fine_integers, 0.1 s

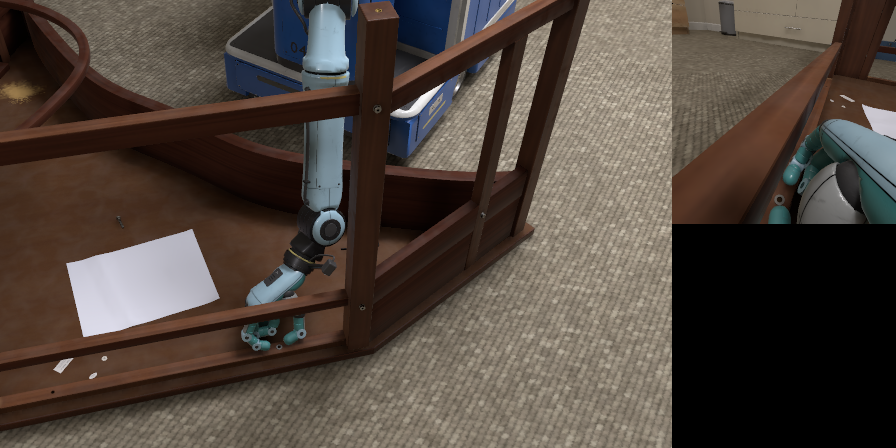R 974 310 39, 33 33 -88, 76 -64 5, 15, tips 20 31 128, 21 77 130, 8 52 88, -11 48 79, -25 47 71. Camera 1666 824 1287, -60 -34 -72, -51 86 2
97370,30962,3906,-26222,-12396,-6827,1491,2013,3149,12829,2060,7675,13002,755,5165,8823,-1133,4759,7881,-2533,4691,7069

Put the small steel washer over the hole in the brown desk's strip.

97376,30956,4083,-26236,-12411,-6849,1519,1977,3149,12887,2018,7662,12986,749,5178,8806,-1139,4761,7897,-2503,4696,7025
